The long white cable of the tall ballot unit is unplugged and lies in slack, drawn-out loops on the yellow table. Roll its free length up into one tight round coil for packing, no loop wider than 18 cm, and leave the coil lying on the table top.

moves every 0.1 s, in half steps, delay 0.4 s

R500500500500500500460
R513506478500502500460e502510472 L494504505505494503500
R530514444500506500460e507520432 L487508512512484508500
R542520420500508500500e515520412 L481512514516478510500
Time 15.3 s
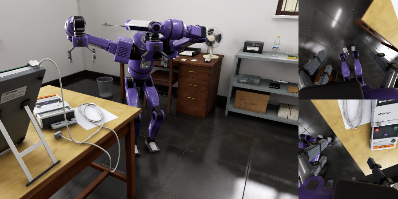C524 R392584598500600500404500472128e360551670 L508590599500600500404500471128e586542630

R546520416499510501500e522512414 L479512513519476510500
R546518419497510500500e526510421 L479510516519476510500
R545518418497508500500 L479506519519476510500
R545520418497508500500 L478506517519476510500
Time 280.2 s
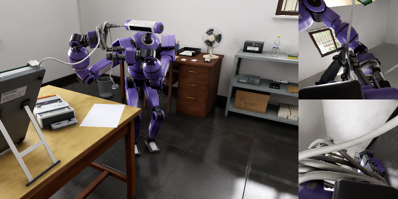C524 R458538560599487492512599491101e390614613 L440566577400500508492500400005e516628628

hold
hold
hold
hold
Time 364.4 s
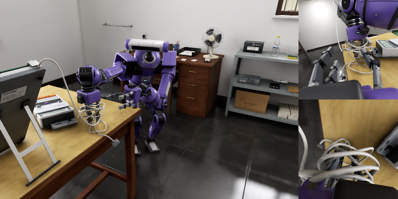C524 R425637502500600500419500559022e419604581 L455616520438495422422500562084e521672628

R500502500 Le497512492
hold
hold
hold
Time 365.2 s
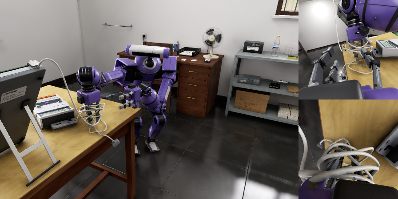C524 R425637502500600500419500559022e419609580 L455616520438495422422500562084e519678623

Le579486465
Le581476466
Le580470468
Le576464470
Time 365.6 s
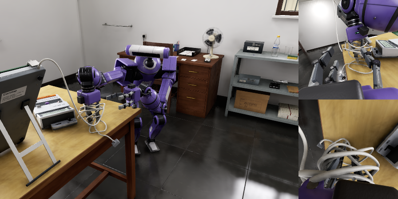C524 R425637502500600500419500559022e419609580 L455616520438495422421500562084e521678622

Le573458471
Le568452471
R500500500 Le563450475
Le544460482
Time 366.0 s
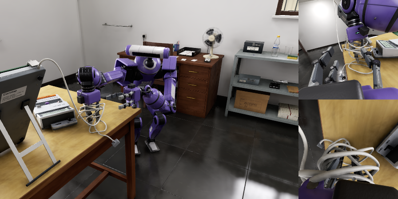C524 R425637502500600500419500559022e419609580 L455616520438495421421500562084e537674615

hold
hold
L486492486504502494500
L473486472507502491500
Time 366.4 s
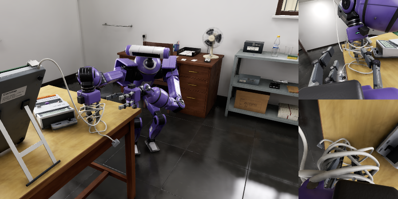C524 R426637502500600500419500559022e419609579 L455616520438495421421500562084e552664609

L465486464
L467492461
L466496459502500499500
L465500457
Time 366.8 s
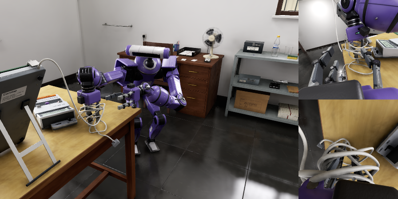C524 R426637502500600500419500559022e419609579 L453615518438498422422500562084e554659607

L464504460
L466508459
L468508460
L472506459
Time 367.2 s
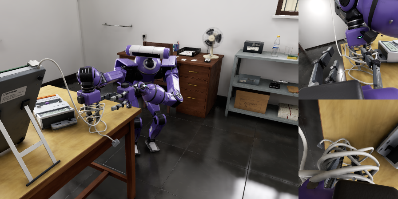C524 R426637502500600500419500559022e419609579 L446613509437500422422500563084e546650603

L480506456
L488506455
hold
hold
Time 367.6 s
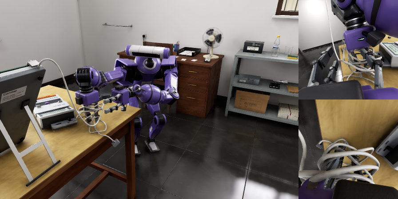C524 R424638502502600504420500560022e421608579 L438614503434499424424501566089e539644602

hold
hold
hold
hold
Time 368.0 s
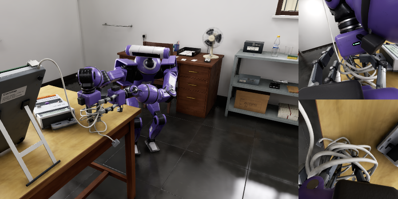C524 R426638503500600507420496560022e425606578 L434614500435499424424501565086e533640601

R492500495485498499500
hold
hold
hold
R494498496
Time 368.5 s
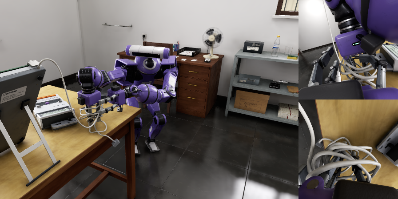C524 R426637503500600507420496560022e425606577 L434614500435499424424501565085e533641601

hold
hold
hold
hold
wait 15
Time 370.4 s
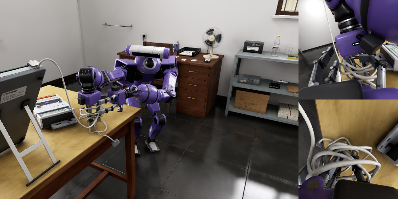C524 R426637503500600507420496560022e425606577 L434614500435499424424501565085e533641601

hold
hold
hold
hold
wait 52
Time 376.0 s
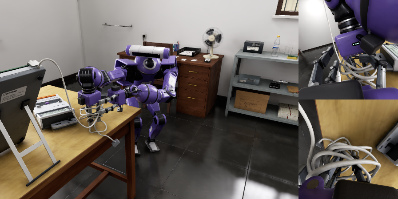C524 R426637503499600507420495560022e425606577 L434614500435499424424501565085e533641601

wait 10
L524508489
L535508502
L528504519
L522500532
L526500531
L525500527e531518503
L515500518
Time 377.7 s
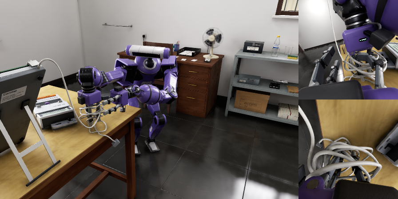C524 R426638503500600503420498560022e422608578 L439615501437500422422501563080e536643601

L505502509
L501506502
L500508500
hold
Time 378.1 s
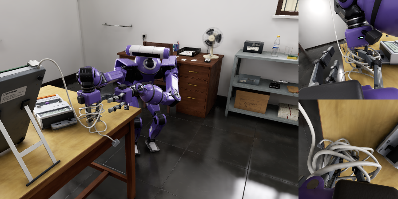C524 R426637502500600500419500559022e419609579 L444614507438500422422501562082e542648603

hold
hold
L493500494
L489500487
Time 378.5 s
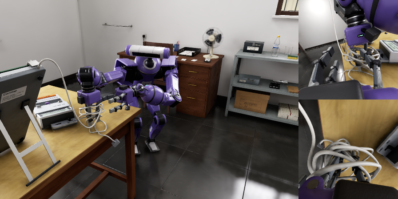C524 R426637502500600500419500559022e419609579 L444616507437501422422500563083e544650603

L485500482
L487500481
L492500490
L497500497
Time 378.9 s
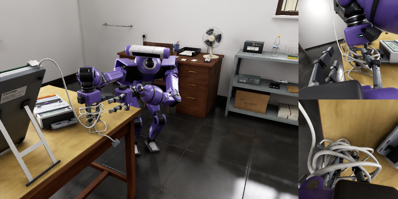C524 R426637502500600500419500559022e419609579 L443616506437500422422500563084e543649603

hold
hold
L488498485
L476498470
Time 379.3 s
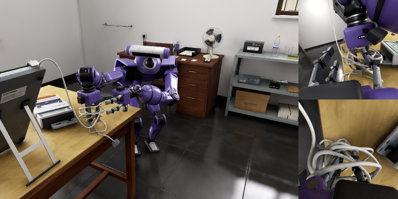C524 R426637502500600500419500559022e419609579 L441616504437500422422500563084e540647602

L470498466
R500500500 L472500465
L476500468
L478500474
L479500478
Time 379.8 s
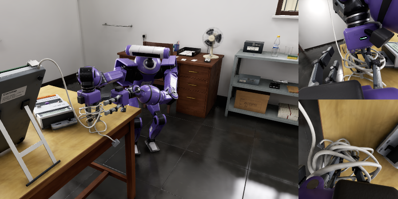C524 R426637502500600500419500559022e419609579 L438615500437500422422500563084e536644602

L484500480
L491498488
L499500496
hold
